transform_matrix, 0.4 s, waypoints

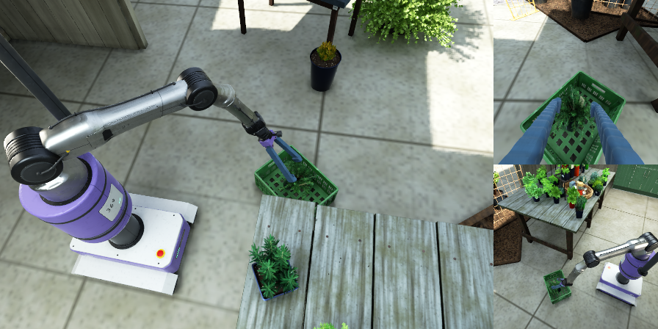R 828 499 266, 52 -7 -85, -11 -99 1, 103. Camera 861 -365 1888, -16 46 -87, 98 20 -8
matrix: 0.847 -0.111 0.519 0.828 -0.089 -0.994 -0.066 0.499 0.523 0.010 -0.852 0.266; gripper: 0.103

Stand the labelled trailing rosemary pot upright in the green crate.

matrix: 0.842 -0.137 0.522 0.886 -0.114 -0.991 -0.076 0.487 0.528 0.004 -0.850 0.235
